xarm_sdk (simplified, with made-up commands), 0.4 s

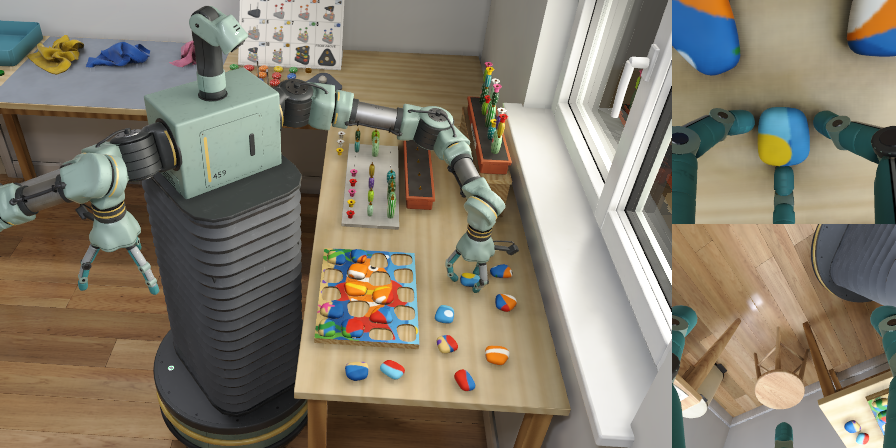R 279 -359 262, 0 0 -100, 17 99 0, 142, tips 0 -82 147, 71 41 147, -71 41 147. L 539 423 15, 0 0 -100, 96 -29 0, 55, tips 0 36 147, 31 -18 147, -30 -18 147. Base. Camera 1298 -611 1181, -61 48 -63, 60 80 2
right.set_servo_cartesian([279.2, -358.6, 262.2, 180.0, 0.0, 170.1])
right.set_gripper_position(850)
right.move_thumb(0.0, -81.8, 146.7)
right.move_index(70.7, 40.8, 146.7)
right.move_middle(-70.7, 40.8, 146.7)
left.set_servo_cartesian([539.3, 422.7, 15.1, 179.9, -0.1, 73.3])
left.set_gripper_position(329)
left.move_thumb(0.0, 35.5, 146.8)
left.move_index(31.2, -17.5, 146.8)
left.move_middle(-30.4, -17.6, 146.7)
base.move(0.0, 0.0, 0.0)

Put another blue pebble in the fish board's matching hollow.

right.set_servo_cartesian([279.2, -358.3, 262.3, 180.0, 0.0, 170.1])
left.set_servo_cartesian([539.5, 422.8, 14.4, 179.9, -0.1, 73.3])
left.set_gripper_position(215)
left.move_thumb(0.0, 24.4, 144.3)
left.move_index(18.4, -11.0, 143.8)
left.move_middle(-18.4, -10.6, 143.8)
base.move(0.1, 0.1, 0.0)
